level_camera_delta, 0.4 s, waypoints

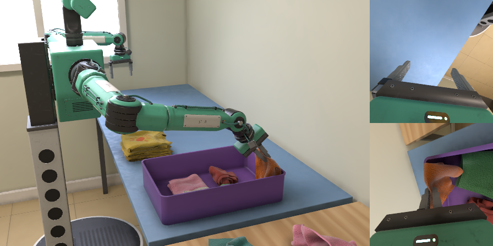R 278 595 1265, 61 76 22, -72 64 -25, 8. L -381 507 2240, 0 100 0, -84 0 -55, 110. Base. Camera 740, -1 34 94, 100 2 0

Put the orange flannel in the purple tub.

R469528489501500498497 L500500500500500500500 B500500500
